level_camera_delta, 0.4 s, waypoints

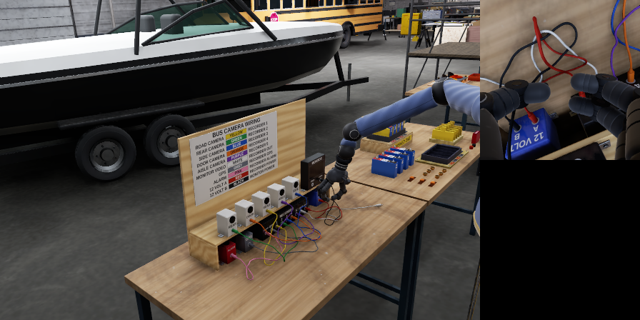R 395 909 1820, -27 96 5, -89 -23 -38, 22, tips 0 -23 158, 15 21 160, -15 22 160. Base. Camera 1012, -2 35 94, 100 5 0

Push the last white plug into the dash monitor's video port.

R582481503500566494499t500500500i500500500m500500500 B500500500
